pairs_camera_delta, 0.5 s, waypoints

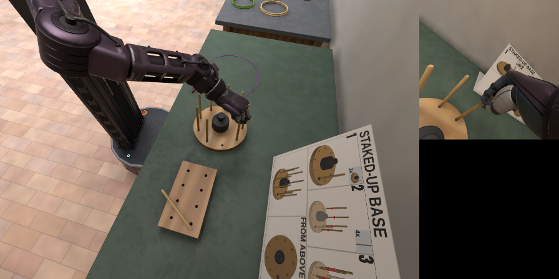R 94 -65 601, 22 59 78, 89 21 -41, 0, tips 11 32 104, 20 39 104, 5 47 105, -8 34 51, -18 34 47. Base. Camera 628, 1 -52 -86

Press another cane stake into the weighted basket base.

position x=+2 y=+4 z=+12 rotation rx=-1.3 ry=-0.5 rz=+0.3 thumb thumb_x=-1 thumb_y=+3 thumb_z=-1 index index_x=+0 index_y=-1 index_z=+0 middle middle_x=+0 middle_y=-3 middle_z=-1 ring ring_x=+0 ring_y=+0 ring_z=+0 little little_x=+0 little_y=+0 little_z=+0 | base forward=+0 left=+0 turn_left=+0.0
